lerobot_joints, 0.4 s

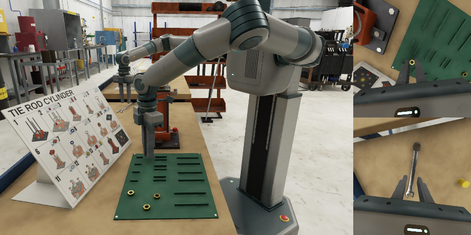R joints 109 82 -124 95 -89 74 -29, 484 -627 45, 0 0 -100, -66 76 0, 34. L joints 102 13 -126 86 -73 58 69, 650 59 31, 1 0 -100, -9 100 0, 16. Torso joints 637. Base. Camera 962 745 430, -50 -80 -33, -85 53 1
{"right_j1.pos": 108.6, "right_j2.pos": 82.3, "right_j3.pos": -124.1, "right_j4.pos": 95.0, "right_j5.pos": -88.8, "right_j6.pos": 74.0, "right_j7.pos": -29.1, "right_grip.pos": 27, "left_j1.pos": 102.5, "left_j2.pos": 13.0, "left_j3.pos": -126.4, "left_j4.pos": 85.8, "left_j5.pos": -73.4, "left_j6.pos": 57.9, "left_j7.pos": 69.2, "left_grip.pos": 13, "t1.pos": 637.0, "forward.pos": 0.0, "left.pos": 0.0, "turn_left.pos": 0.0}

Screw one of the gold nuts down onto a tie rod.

{"right_j1.pos": 108.7, "right_j2.pos": 82.3, "right_j3.pos": -124.1, "right_j4.pos": 95.1, "right_j5.pos": -88.8, "right_j6.pos": 74.1, "right_j7.pos": -29.1, "right_grip.pos": 27, "left_j1.pos": 114.7, "left_j2.pos": 9.5, "left_j3.pos": -123.5, "left_j4.pos": 89.3, "left_j5.pos": -62.5, "left_j6.pos": 63.8, "left_j7.pos": 93.5, "left_grip.pos": 0, "t1.pos": 636.3, "forward.pos": 0.0, "left.pos": 0.0, "turn_left.pos": 0.0}
